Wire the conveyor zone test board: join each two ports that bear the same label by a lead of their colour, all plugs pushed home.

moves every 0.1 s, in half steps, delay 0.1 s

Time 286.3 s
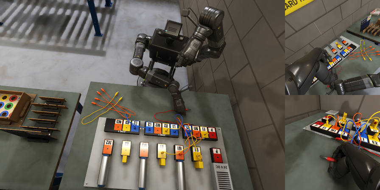C562 R593732345551586501502500400003t518533606i518558608m507544574r490540566l479539559e500691411 L548624364475596509532500595012t517472606i517434608m506457574r490459566l479461559e614636407

Rt502517491i503485490m500500497l501500497
R497478505t502514494i503486493m500500497r500500497l501501497
R494444508t501510496i502489495m500500497r500500497l501501498
R489426512t501510495m500500497l500500498
R484432516m500500497r500500497l500500498
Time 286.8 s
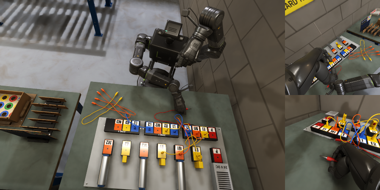C562 R593727346551586501502500400001t518534606i519557608m507544569r491540561l479540555e499689411 L548625364475596509532500595012t517472606i517434608m506457574r490459566l479461559e614636407

R486456515
R493480511i500489493m500500497r500501497l500501498
hold
Rm500500497r499501498
hold
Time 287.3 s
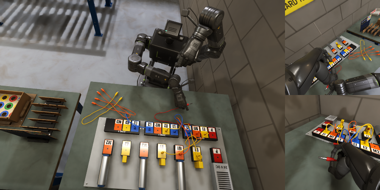C562 R591718348551586501502500400001t517534606i523556608m507544565r491541557l479540552e497685412 L548625364475596509532500595012t517472606i517434608m506457574r490459566l479461559e614636407

Rt503511494m500501498r499501499l500501499
R497496503
R483492518e479490507
R467488536499496503500t504511494r500502499
R454484553499484509500
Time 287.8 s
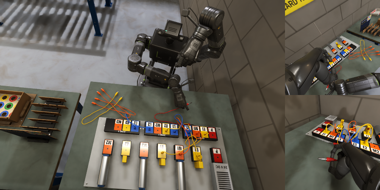C562 R590718349551586501502500400002t517534607i524556608m507545562r490542556l478542551e495684413 L548625364475596509532500595012t517472606i517434608m506457574r490459566l479461559e614636407

R448484559499472515500
R443482558497466518500t504513493i497488493
R441482557497464518500t505515491i498486491
R433482553495464518500t505518489i499484490e442494527
R431484547495464518500t504520487i502483488e444496529
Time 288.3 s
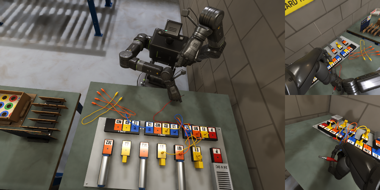C562 R576714363539592509525499403002t518534606i520556608m507545562r490543556l478542551e480682418 L548625364475596509532500595012t517472606i517434608m506457574r490459566l479461559e614636407

R428484542494464519500t503521487i505481487e446502528
R425488535493464517500i504481487e448508527
R423488527491464518500
R421488521490464516500t502522485i505479484
R420488518490464516500t501519488i504482487
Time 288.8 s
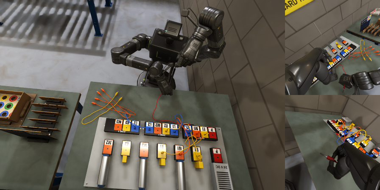C562 R556711373521597512554499416001t521535606i518557608m507545562r490543556l478542551e466682426 L548625364475597509532500595012t517472606i517434608m506457574r490459566l479461559e614636407

R418490512488466514500t500514492i503485491m500501499r500501499l500501499
R419490509486466515500t499510495i502489494 L501500502
R419492509485464513500t499509495i502490494e464512531
R419490509487464513500
R417488510485464511500
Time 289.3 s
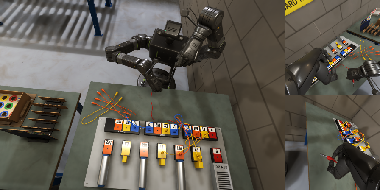C562 R535709375505600505577499436002t520535606i518557608m507546561r490544555l478543550e455686434 L548625364475597509532500595012t517472606i517434608m506457574r490459566l479461559e614636407

R418488512485466511500
R419486509484466509500t500510495i502489493m500499501r500499501l500499501
R421484509483466507500
R421484509483466507500e474510531
R416480508487474506500
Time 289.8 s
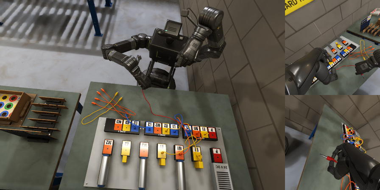C562 R513706377498600491593499463002t520535606i520557608m507545562r490543556l478542551e447690442 L547625364475597509532500595012t517472606i517434608m506457574r490459566l479461559e615636407

R412476507491482505500
R408474509
R408474509
R414472507500500500500e488492523
R424474506e493488517
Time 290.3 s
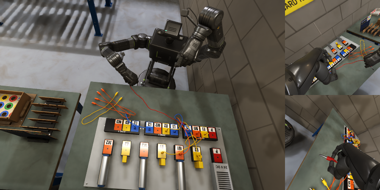C562 R489701379497599483597499477002t519534606i520557608m507545562r490543556l478542551e441691450 L547625364475597508532500595012t517472606i517434608m506457574r490459566l479461559e615636407

R435476506
R445480505
R453484503
R461486502
R472488503
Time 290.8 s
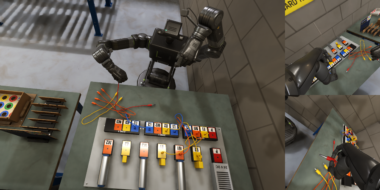C562 R472696380497599483597499477002t519534606i520557608m507545562r490543556l478542551e440689453 L547625364475597508532500595012t517472606i517434608m506457574r490459566l479461559e615636407

R482490504
R492494502
R498496501
hold
hold
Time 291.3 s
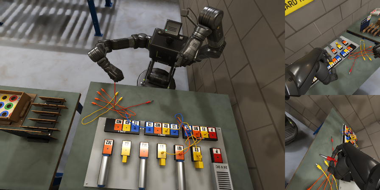C562 R467694380497599483597499477002t519534606i520557608m507545562r490543556l478542551e440688454 L547625364475597508532500595012t517472606i517434608m506457574r490459566l479461559e615636407

hold
hold
hold
R507496502
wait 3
R544496494502514499500
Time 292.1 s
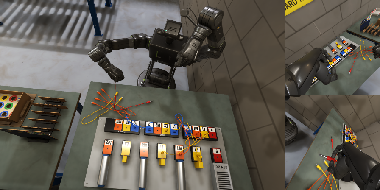C562 R468694380497599483597499477002t519534606i520557608m507545562r490543556l478542551e440688453 L547625364475597508532500595012t517472606i517434608m506457574r490459566l479461559e615636407

R587494489506530498500e506490492
R611492487508536498500e512486484
R610490488508536498500t501511495i501488492e517478480
R608490488506536498500
R608492488505538496500t501512494i502487491
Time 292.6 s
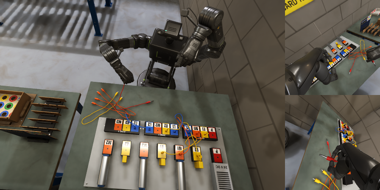C562 R487693377495599489589500455002t519534606i520557608m507545562r490543556l478542551e442685451 L547625364475597508532500595012t517472606i517434608m506457574r490459566l479461559e615636407

R610492488506538494500
R609492486506538494500t501510495i502489493
R607490486504538494500e543460463
R604492489504536494500
R590492492504532494500t501511495i503488493
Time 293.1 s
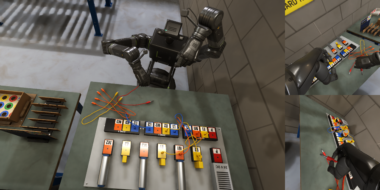C562 R514692374496600497570500428002t519534606i519556608m507545562r490543556l478542551e451678442 L547625364475597509532500595012t517472606i517434608m506457574r490459566l479461559e615636407

R572496494503526495500t500510495i502489493
R551494494501518496500
R537496497501512497500
R518496498502508499500
hold
